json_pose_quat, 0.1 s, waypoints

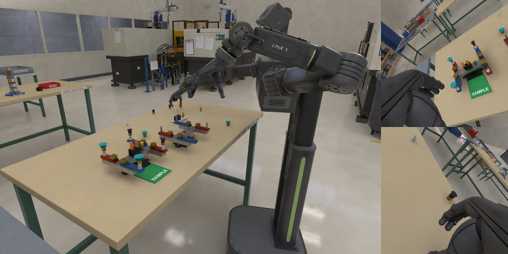R 649 -372 65, -1 0 -100, 98 21 0, 40, tips 13 13 105, 20 66 106, 6 66 105, -8 34 56, -18 33 50. L 317 471 350, 0 0 -100, -100 0 0, 81, tips 13 10 103, 18 -89 104, 3 -89 105, -11 -90 102, -24 -88 86. Base. Camera 220 1203 521, 19 -91 -36, -98 -20 0
{"right": {"position": [0.649, -0.372, 0.065], "rotation": [0.004, -0.630, -0.777, 0.000], "gripper": 0.040, "thumb": [0.013, 0.013, 0.105], "index": [0.020, 0.066, 0.106], "middle": [0.006, 0.066, 0.105], "ring": [-0.008, 0.034, 0.056], "little": [-0.018, 0.033, 0.050]}, "left": {"position": [0.317, 0.471, 0.350], "rotation": [0.001, 0.707, -0.707, 0.000], "gripper": 0.081, "thumb": [0.013, 0.010, 0.103], "index": [0.018, -0.089, 0.104], "middle": [0.003, -0.089, 0.105], "ring": [-0.011, -0.090, 0.102], "little": [-0.024, -0.088, 0.086]}, "base": [0.000, 0.000, 0.000]}

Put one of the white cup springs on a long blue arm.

{"right": {"position": [0.659, -0.406, 0.060], "rotation": [-0.002, -0.643, -0.766, 0.000], "middle": [0.005, 0.065, 0.105], "ring": [-0.008, 0.033, 0.055], "little": [-0.018, 0.032, 0.050]}, "left": {"position": [0.317, 0.472, 0.350]}}
